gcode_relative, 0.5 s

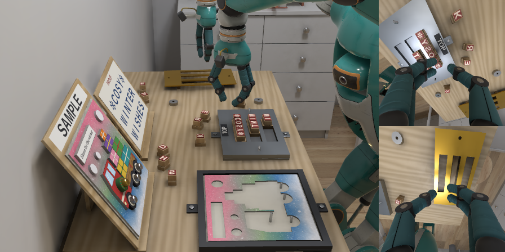R 469 -253 953, 1 0 -100, -1 -100 0, 20, tips 0 -19 146, 12 18 147, -12 18 147. L 473 27 942, 0 0 -100, 76 -65 0, 20, tips 0 19 146, 12 -18 146, -12 -18 146. Base. Camera 759 965 1408, -17 -86 -49, -98 20 -1

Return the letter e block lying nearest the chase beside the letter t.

T1 G91 G1 X0.0 Y0.0 Z0.0 A0.0 B0.0 C0.0 S20.3
T2 G91 G1 X46.7 Y-51.4 Z-22.0 A-0.2 B0.7 C-8.3 S20.3
